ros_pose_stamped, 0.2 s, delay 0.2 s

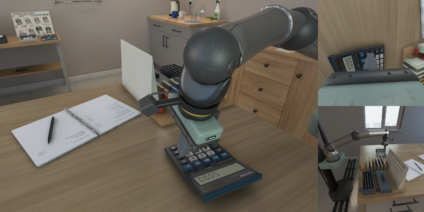R 724 -33 54, -1 -26 -97, -6 -96 26, 0. Base. Camera 916 251 350, -38 -79 -49, -90 44 -1
pose: {position: {x: 0.7238, y: -0.0333, z: 0.0542}, orientation: {x: 0.991, y: -0.031, z: -0.003, w: 0.130}}
gripper: {position: 0.0000}
base: {forward: 0.0000, left: 0.0000, turn_left: 0.000}

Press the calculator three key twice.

pose: {position: {x: 0.7240, y: -0.0333, z: 0.0433}, orientation: {x: 0.991, y: -0.030, z: -0.004, w: 0.130}}
